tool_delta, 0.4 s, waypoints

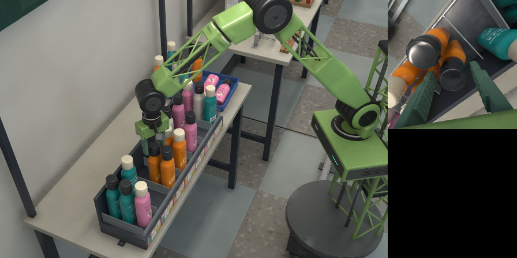R -143 1145 1166, 0 100 0, -82 0 -57, 58. Base. Camera 1374, 0 67 74, 100 0 0

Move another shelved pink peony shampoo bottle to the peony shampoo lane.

R499498466 B500500500
